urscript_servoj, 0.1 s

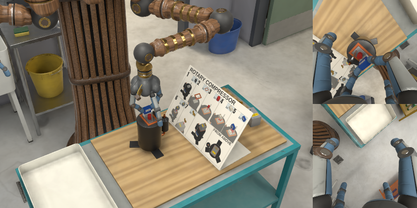R joints 93 101 -63 112 112 -93 94, 530 -514 444, 25 13 -96, 37 -93 -3, 195, tips 0 -110 179, 109 0 179, 0 109 179, -109 0 179. L joints 42 96 -88 116 -84 89 -1, 597 123 226, 2 1 -100, 26 -96 0, 29, tips 0 23 175, 116 0 177, 0 -26 176, -116 0 177. Torso joints 340. Base. Camera 1860 -166 1359, -73 19 -65, 26 97 -1
servoj([1.6202, 1.7655, -1.1036, 1.9520, 1.9506, -1.6308, 1.6427]) # right
rq_move(0) # right
set_thumb([0.000, -0.110, 0.179]) # right
set_index([0.109, 0.000, 0.179]) # right
set_middle([0.000, 0.109, 0.179]) # right
set_ring([-0.109, 0.000, 0.179]) # right
servoj([0.7346, 1.6823, -1.5291, 2.0259, -1.4733, 1.5613, -0.0100]) # left
rq_move(218) # left
set_thumb([0.000, 0.023, 0.175]) # left
set_index([0.116, 0.000, 0.177]) # left
set_middle([0.000, -0.026, 0.176]) # left
set_ring([-0.116, 0.000, 0.177]) # left
set_torso([0.340])
set_base([0.000, 0.000, 0.0000])

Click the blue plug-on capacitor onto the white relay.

servoj([1.6176, 1.7680, -1.1026, 1.9478, 1.9525, -1.6326, 1.6424]) # right
servoj([0.7335, 1.6811, -1.5333, 2.0234, -1.4713, 1.5599, -0.0121]) # left
rq_move(237) # left
set_thumb([0.000, 0.003, 0.164]) # left
set_middle([0.000, 0.006, 0.158]) # left
set_torso([0.338])
set_base([0.000, 0.000, -0.0003])
